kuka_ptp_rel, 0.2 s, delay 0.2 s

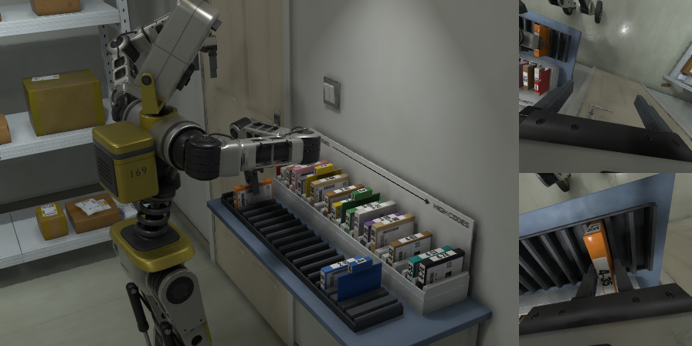R joints 82 6 -96 102 73 -87 104, 358 50 79, 14 -2 -99, 12 99 0, 29. L joints 143 62 -112 92 115 -114 31, 380 360 396, 0 0 -100, 0 100 0, 110. Torso joints 485. Base. Camera -590 -1447 941, 50 76 -41, 83 -56 -3

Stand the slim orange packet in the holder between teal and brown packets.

R: PTP_REL {A1 0.53, A2 0.07, A3 0.62, A4 0.31, A5 0.63, A6 -0.58, A7 0.03}
R: GRIP(0.0)
